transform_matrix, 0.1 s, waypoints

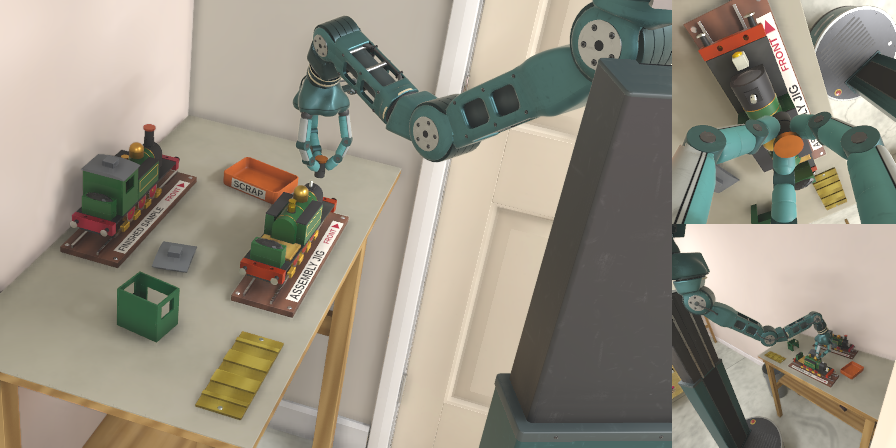R 530 276 173, -19 -8 -98, -95 -22 20, 13, tips 0 -13 152, 13 7 153, -14 8 152. Base. Camera -1016 559 1013, 83 -18 -52, -13 -98 12
matrix: 0.231 -0.954 -0.189 0.530 -0.972 -0.219 -0.080 0.276 0.035 0.203 -0.979 0.173; gripper: 0.013; thumb: 0.000 -0.013 0.152; index: 0.013 0.007 0.153; middle: -0.014 0.008 0.152
base: 0.000 0.000 0.000

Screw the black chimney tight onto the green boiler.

matrix: 0.235 -0.954 -0.188 0.548 -0.972 -0.224 -0.075 0.282 0.029 0.200 -0.979 0.167; gripper: 0.001; thumb: 0.001 -0.002 0.146; index: 0.000 -0.004 0.145; middle: -0.002 0.001 0.145
base: -0.001 0.000 0.000
